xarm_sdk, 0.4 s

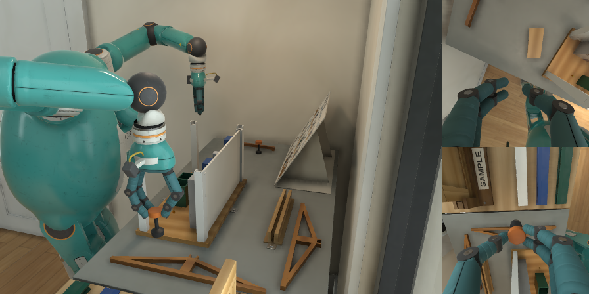R 258 -506 208, 1 0 -100, -92 40 -1, 20, tips 0 -19 145, 12 20 146, -12 18 146. L 386 248 208, 1 0 -100, -2 -100 0, 22, tips 0 20 146, 12 -19 146, -12 -19 146. Base. Camera 317 -1167 584, 10 93 -35, 99 -11 -1
right.set_servo_cartesian([257.7, -505.8, 208.0, -179.6, 0.1, -113.7])
right.set_gripper_position(138)
right.move_thumb(0.0, -18.6, 145.0)
right.move_index(11.5, 19.6, 146.4)
right.move_middle(-11.5, 18.4, 146.0)
left.set_servo_cartesian([386.0, 247.8, 207.9, 179.8, -0.4, -0.9])
left.set_gripper_position(147)
left.move_thumb(0.0, 19.8, 145.5)
left.move_index(11.5, -19.3, 146.2)
left.move_middle(-11.5, -18.9, 146.4)
base.move(0.0, 0.0, 0.0)

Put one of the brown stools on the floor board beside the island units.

right.set_servo_cartesian([260.1, -466.8, 208.4, -179.4, 0.8, -113.7])
right.set_gripper_position(36)
right.move_thumb(0.0, -8.4, 141.0)
right.move_index(11.5, 10.5, 143.4)
right.move_middle(-11.5, 12.0, 144.0)
left.set_servo_cartesian([385.7, 247.4, 208.3, 179.8, -0.4, -0.9])
left.set_gripper_position(148)
left.move_thumb(0.0, 19.8, 145.6)
left.move_index(11.5, -19.4, 146.2)
left.move_middle(-11.5, -18.6, 146.3)
base.move(-0.1, -0.2, 0.0)
